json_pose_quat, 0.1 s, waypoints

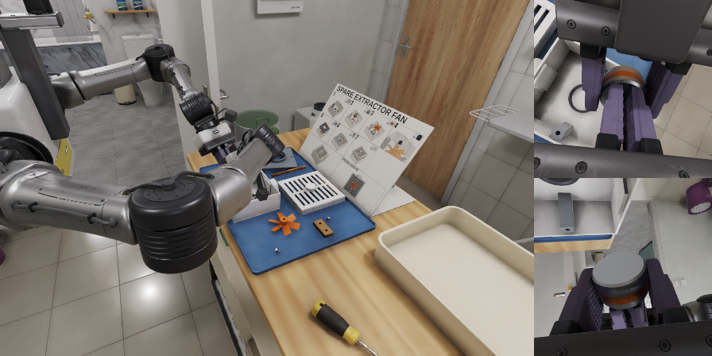R 487 -164 157, -24 67 -71, -94 -34 0, 43. L 481 -148 168, 24 -65 -72, -94 -34 0, 5. Base. Camera 282 -810 598, 36 74 -57, 90 -43 1
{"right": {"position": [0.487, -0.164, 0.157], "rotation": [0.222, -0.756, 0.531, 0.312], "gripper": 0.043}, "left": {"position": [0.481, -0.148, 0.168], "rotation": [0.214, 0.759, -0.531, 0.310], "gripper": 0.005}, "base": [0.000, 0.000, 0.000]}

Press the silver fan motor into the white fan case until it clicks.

{"right": {"position": [0.488, -0.164, 0.157], "rotation": [0.222, -0.757, 0.529, 0.311], "gripper": 0.069}, "left": {"position": [0.482, -0.148, 0.168], "rotation": [0.214, 0.759, -0.531, 0.311], "gripper": 0.000}}
